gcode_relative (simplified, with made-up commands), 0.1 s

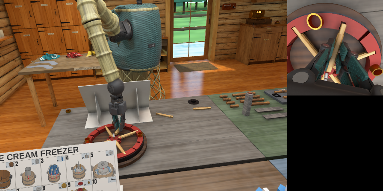R 602 -496 74, 3 -4 -100, 74 68 0, 15. Base. Camera 1482 -850 696, -78 46 -43, 53 85 -5

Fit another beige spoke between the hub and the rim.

G91 G1 X0.0 Y0.1 Z-1.8 A0.0 B0.0 C0.0 S9.3
